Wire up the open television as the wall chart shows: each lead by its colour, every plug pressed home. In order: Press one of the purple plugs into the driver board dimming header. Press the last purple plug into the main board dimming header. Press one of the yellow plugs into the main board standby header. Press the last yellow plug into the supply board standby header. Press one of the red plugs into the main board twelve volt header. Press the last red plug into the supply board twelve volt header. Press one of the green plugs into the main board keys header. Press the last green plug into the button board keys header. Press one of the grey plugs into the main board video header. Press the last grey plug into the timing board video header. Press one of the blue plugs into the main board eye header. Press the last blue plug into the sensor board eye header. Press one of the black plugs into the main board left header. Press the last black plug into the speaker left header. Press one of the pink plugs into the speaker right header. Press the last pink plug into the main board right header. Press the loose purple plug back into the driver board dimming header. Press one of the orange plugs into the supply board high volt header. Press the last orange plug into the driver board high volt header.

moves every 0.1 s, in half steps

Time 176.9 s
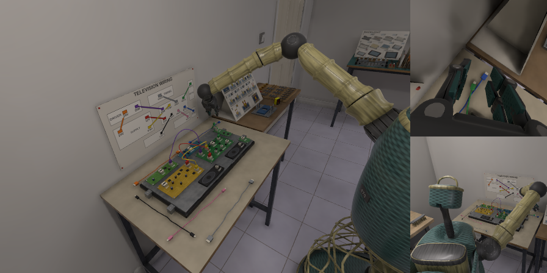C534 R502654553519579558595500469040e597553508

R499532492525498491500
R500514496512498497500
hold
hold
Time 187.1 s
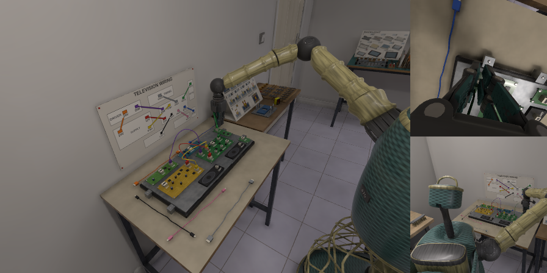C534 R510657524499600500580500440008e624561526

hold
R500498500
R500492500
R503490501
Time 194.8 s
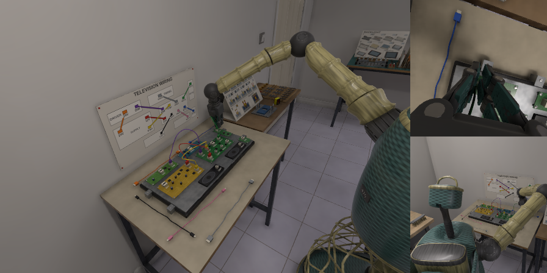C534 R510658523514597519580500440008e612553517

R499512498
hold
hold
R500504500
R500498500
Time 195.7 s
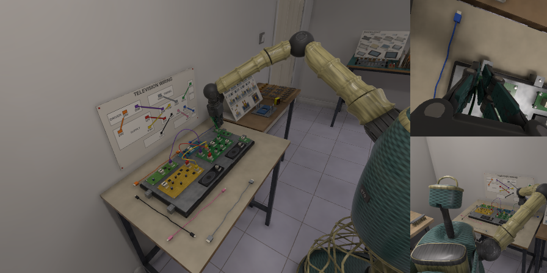C534 R510657523515597519580500440008e611553516

R499496498500500500510
hold
hold
hold
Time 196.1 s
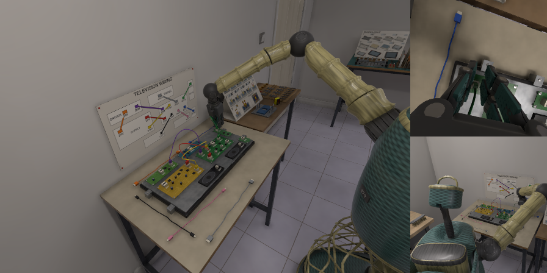C534 R509657523515597519580500440018e611553516

R502492499
R502476499
R502448499497500503500e525490507
R500418500492500506500e541488513
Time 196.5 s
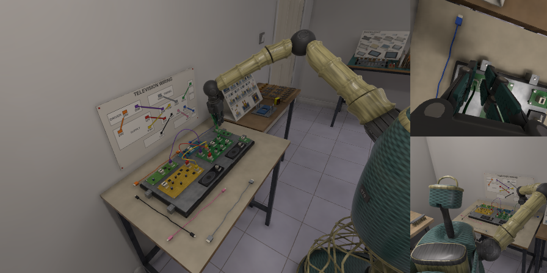C534 R510651523514597518580500440018e614551516

R500398500489498509500
R499390494485492511500
R497396479483480510522
R490404458483462510500
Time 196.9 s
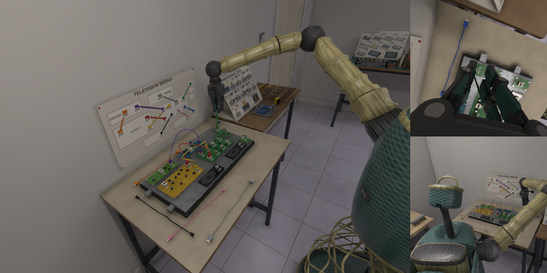C534 R510628522505600508584500446019e625548519

R483428431485442506500
R477460403488426503500
R472484381492416501500
R471496369496414500500
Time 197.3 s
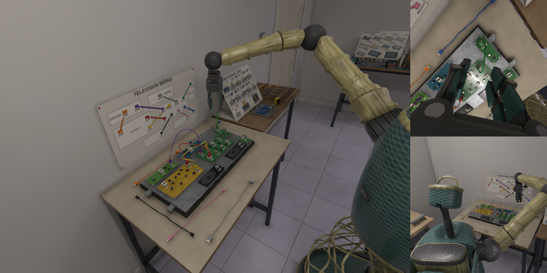C534 R505618502500600501600500496040e624547518

R472498362497414499500
R472498357498414501500
R473500355498414501500e441500469
R475502354498414501500
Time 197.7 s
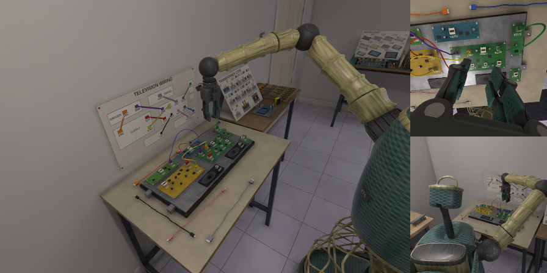C534 R499617472500600500581500558040e612545512

R476502351498414501500
R479500348498414501500
R481502347498414501500
R482502346497414499500
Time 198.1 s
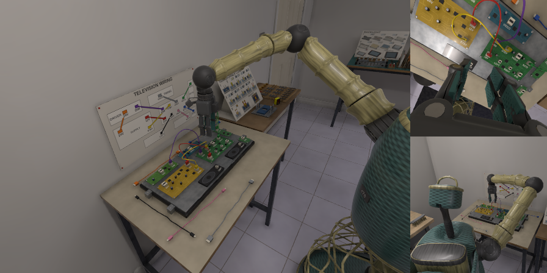C534 R495618439500600500529500596040e597544501

R487502346497414499500
R491502345498414501500
R495506345498414501500
R496514347498414501500
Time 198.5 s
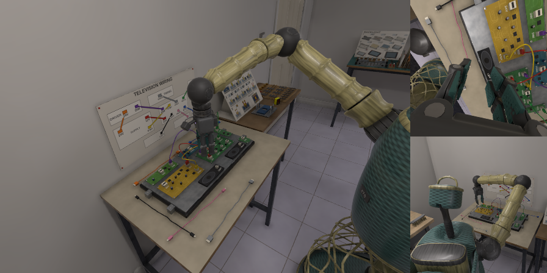C534 R493618405500600501464499593040e580544486

R497530350495422504500e429530437
R499550354490432511500
R500570360478450520500
R500586367465472529500
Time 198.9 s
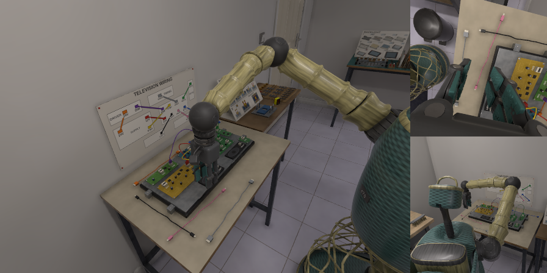C534 R493626377495600496425500567040e567552474

R500594386456486535500
R501598408453496536500
R502592436452500534500
R505580463452502534500
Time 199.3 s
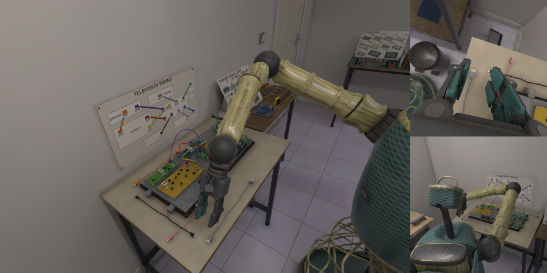C534 R492648353471588462419499559040e562565479

R509562485457500527500e512538543
R510542498469500518500e512526532
R507524501483500512500e506526524
hold
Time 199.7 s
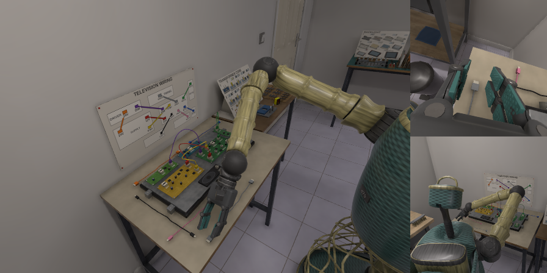C534 R494658351458571444419500559040e564572486

hold
hold
hold
R497516499500500500491
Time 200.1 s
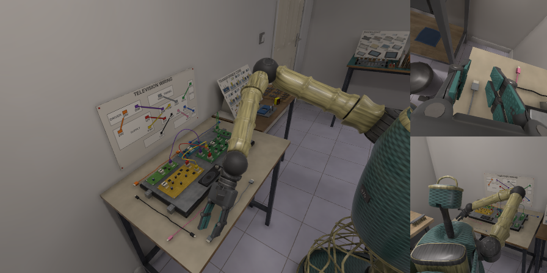C534 R494658351458571443419500559040e564573486

R497532499
R495542498
R495542498500498500500
R497532499
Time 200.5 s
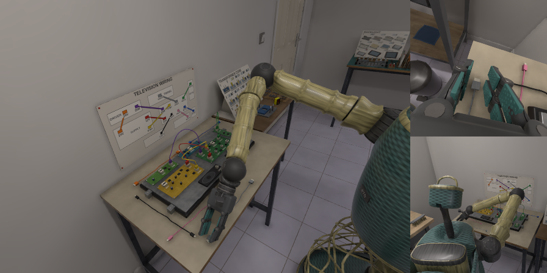C534 R493666351459571443419500559031e561578485

R498520501
R500510500
hold
hold
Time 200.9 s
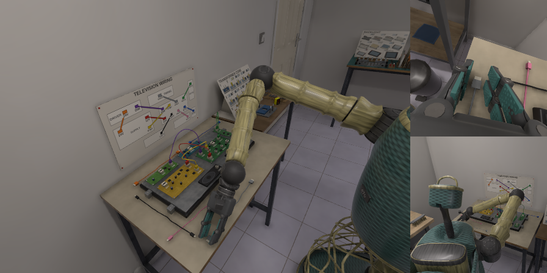C534 R493669351459571443419500558031e561581485

R500500500
R500498500499500498483
hold
hold
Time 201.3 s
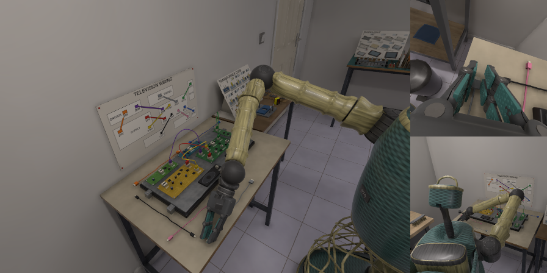C534 R493669351459571443419500558017e561580485

R500500500
R500498500
R501488502
R504472505502498499490
R511446515510498493500e520430491
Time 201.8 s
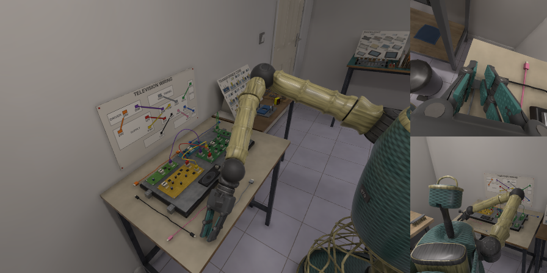C534 R493666352459571443419500558017e562577485

R520422526519500487500e531410491
R531404541530502478500e537416499
R542394556540500471500e540424502
R558390573543498468500e550420504
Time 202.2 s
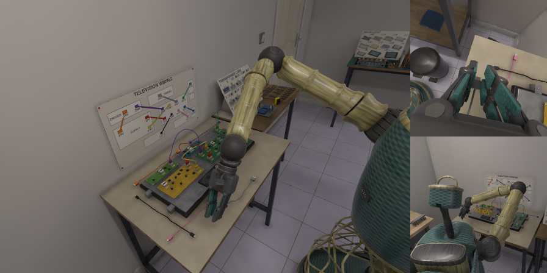C534 R499647361470586459419499559017e570559486

R570390585543498468500
R575390596544502465500
R574392603542508466500
R567392613534520472500
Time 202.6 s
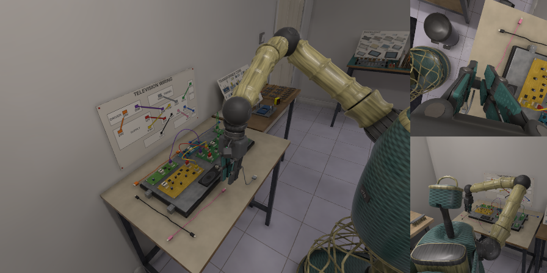C534 R515623382491599488420500561017e584542488

R561390624525534478500e585458544
R558386641513552485500e604476568
R551390655505566491500e627484580
R550408662503572497500e632496577
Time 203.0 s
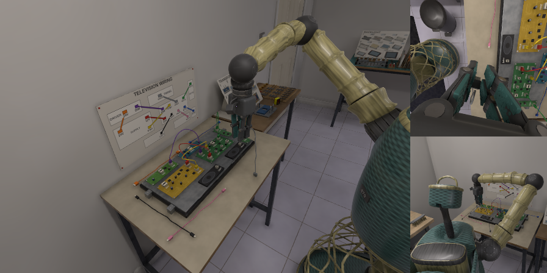C534 R527599412499600498447501585017e608536502

R548428663503574497500
R542456654503574497500
R538482641503574497500
R533504621504570498500
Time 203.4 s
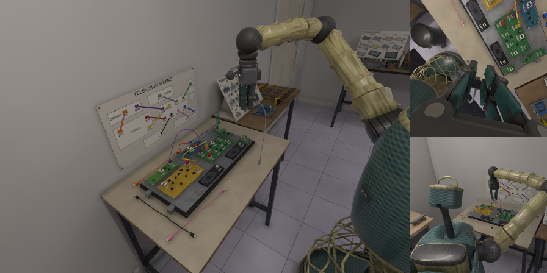C534 R537589445500600498500502600017e634540517

R529520601504562498500
R524548575504546498500e545542537
R516574556504530498500e526548534
R490584542502514499500
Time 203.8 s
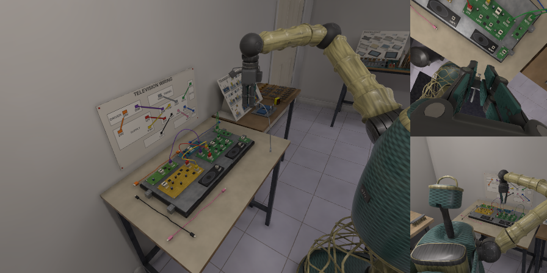C534 R542598463500600500535500594017e645549525

R459576531500506500500
R419564529502506499500
R386556535503512501500
R376574541501524502500e410486465
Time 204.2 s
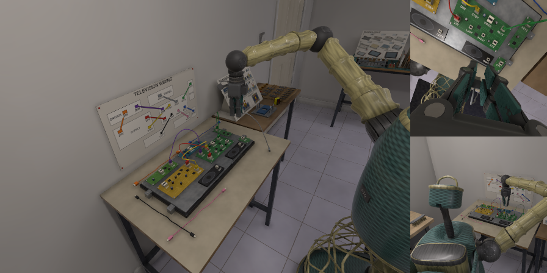C534 R529612469501600500540500592017e633550523

R382596545501532502500e410502470
R412616539502528504500
R442626528502522504507
R473612514
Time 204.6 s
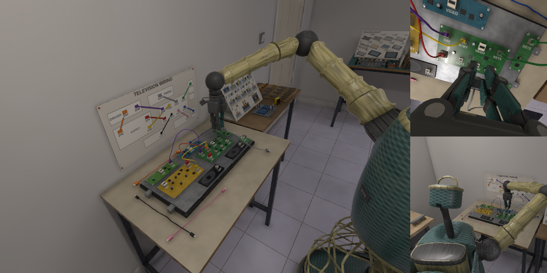C534 R506637478501600500559499581017e616554519

R492588501
R501560497
R501536497
R502516499
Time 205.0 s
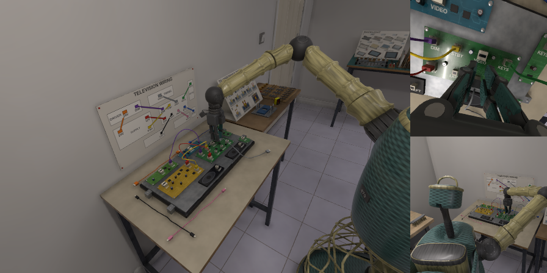C534 R505652479500600500560500580017e612559520

hold
hold
R499498498
hold
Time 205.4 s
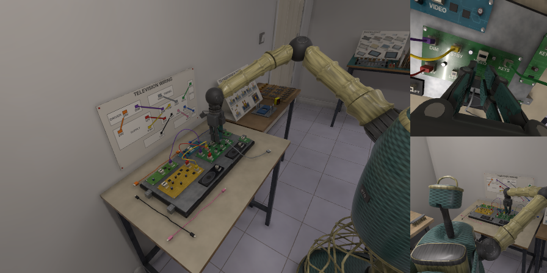C534 R505653479500600500560500580017e612559520

R498502501
R492510506
R483520510
R478524514
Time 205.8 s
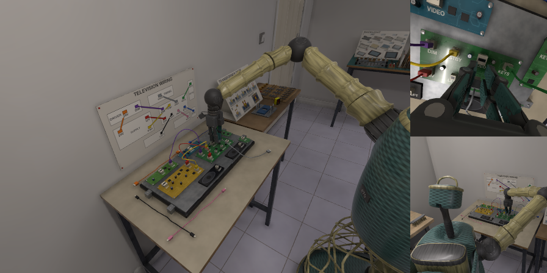C534 R503655480500600500560500580017e610560519

R480524513
R487516510
R493510505
R493500503
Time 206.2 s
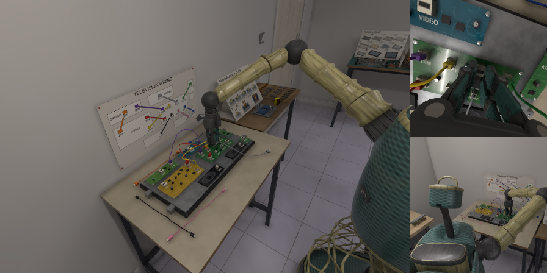C534 R499659483500600500560500580017e607562519

R492494506
R490492507
R490492507
R492494506
